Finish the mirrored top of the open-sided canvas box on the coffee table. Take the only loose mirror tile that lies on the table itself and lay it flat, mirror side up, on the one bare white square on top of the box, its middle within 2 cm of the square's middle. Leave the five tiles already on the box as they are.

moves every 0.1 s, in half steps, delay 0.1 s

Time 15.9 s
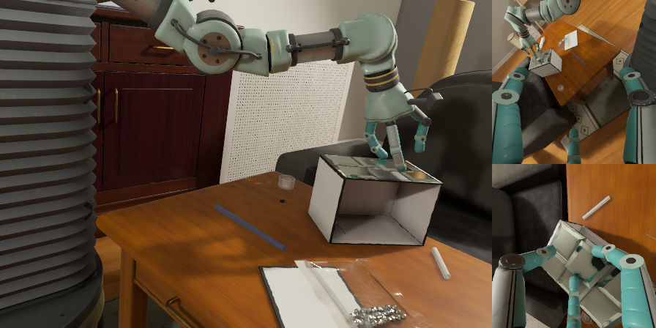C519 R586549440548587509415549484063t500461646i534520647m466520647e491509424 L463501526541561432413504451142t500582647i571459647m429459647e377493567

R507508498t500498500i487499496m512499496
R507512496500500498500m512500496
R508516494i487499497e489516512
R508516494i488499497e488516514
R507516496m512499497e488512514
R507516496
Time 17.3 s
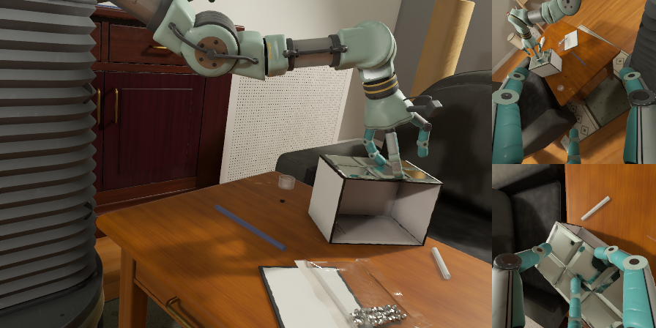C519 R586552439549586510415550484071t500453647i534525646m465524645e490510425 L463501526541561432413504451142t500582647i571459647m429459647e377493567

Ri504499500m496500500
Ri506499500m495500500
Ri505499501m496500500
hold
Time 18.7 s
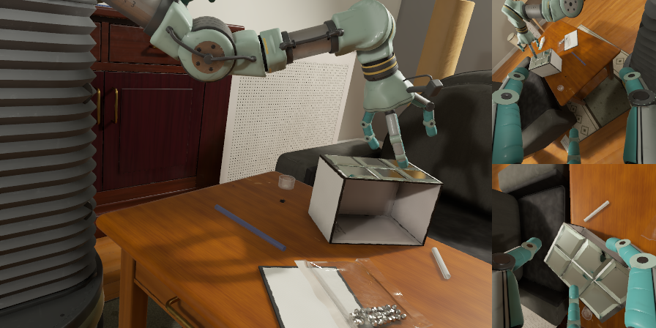C519 R582539438552585510417553484125t500430647i561535647m439535647e487515425 L463501526541561432413504451142t500582647i571459647m429459647e377492567

R433406486501500494500
R437422487501498494500t500496499e489530462
R447442491501498496500t500499500e493524461
R465466494
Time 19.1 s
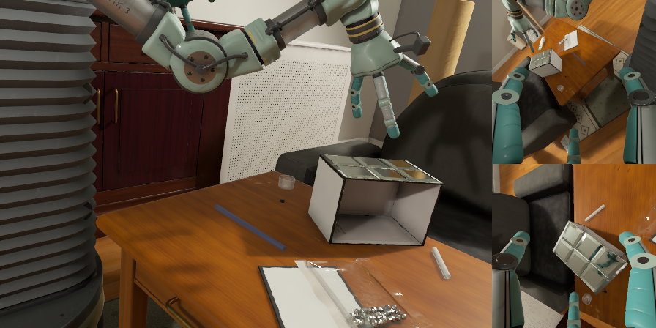C519 R574526436556582511419557485142t500419647i571541646m429541646e486518423 L463501526541561432413504451142t500582647i571459647m429459647e377492567

hold
hold
hold
R504504499
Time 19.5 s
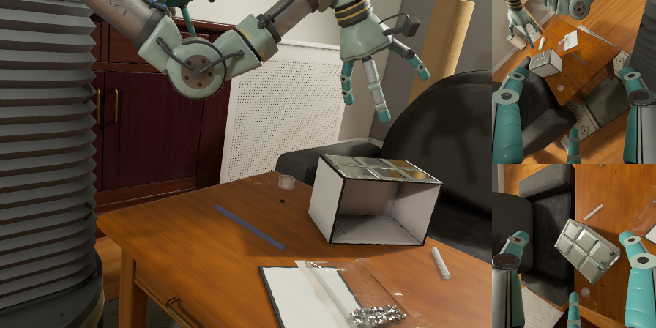C519 R569521435557582511420558484142t500418647i571541646m429541646e485520419 L463501526541561432413504451142t500582647i571459647m429459647e377493567

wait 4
R507504498
hold
hold
hold
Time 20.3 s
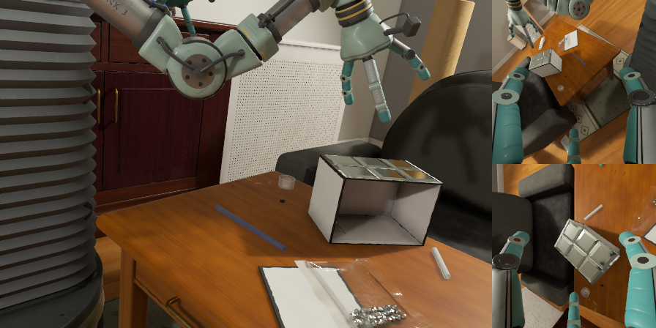C519 R569521435556582511420557484142t500418647i571541646m429541646e485520419 L463501526541561432413504451142t500582647i571459647m429459647e377493567

hold
hold
hold
hold
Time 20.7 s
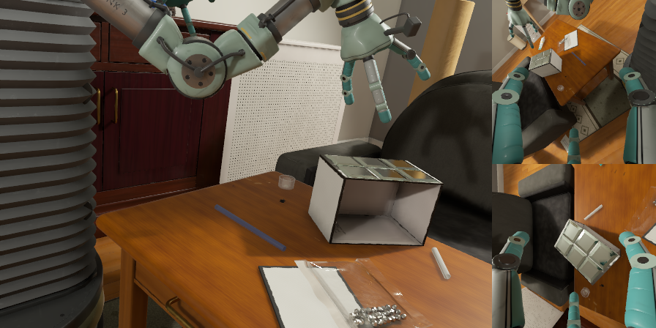C519 R569521435556582511420557484142t500418647i571541646m429541646e485520419 L463501526541561432413504451142t500582647i571459647m429459647e377493567

hold
hold
hold
hold
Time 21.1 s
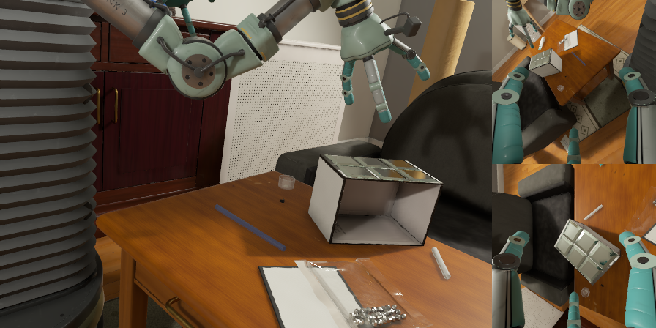C519 R569521435556582511420557484142t500418647i571541646m429541646e485520419 L463501526541561432413504451142t500582647i571459647m429459647e377493567

done
